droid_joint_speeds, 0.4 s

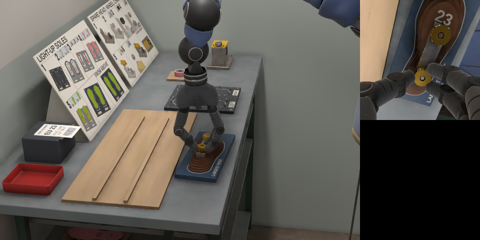R joints 120 34 -118 124 -68 17 4, 608 -131 73, -5 0 -100, -99 11 5, 16, tips 0 -19 176, 15 20 178, -15 19 178. Torso joints 596. Camera 870 1295 789, -13 -90 -41, -99 16 -3

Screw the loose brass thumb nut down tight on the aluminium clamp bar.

[-0.05, 0.06, 0.07, 0.02, -0.03, -0.04, 0.82, 0.99, 0.000, 0.016, -0.008, 0.000, -0.011, -0.006, 0.000, -0.015, -0.006, 0.002]
